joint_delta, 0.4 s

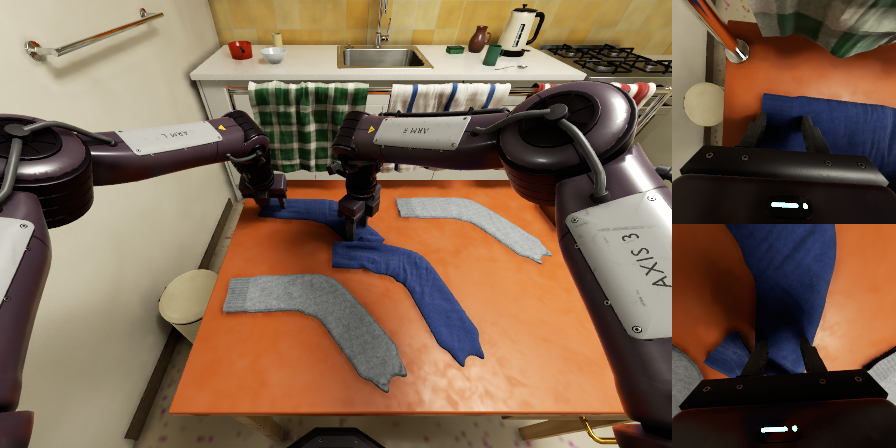R joints 108 1 -130 61 -62 34 100, 601 -55 860, 0 0 -100, 78 -62 0, 45. L joints 104 20 -124 62 -54 10 -42, 699 182 857, 34 0 -94, 0 -100 0, 50. Torso joints 647. Base. Head 0 46. Camera 136 0 1359, 69 0 -72, 0 -100 0

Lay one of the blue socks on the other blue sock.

R495498499496502499499495 L496497498493503503494505 B500500500
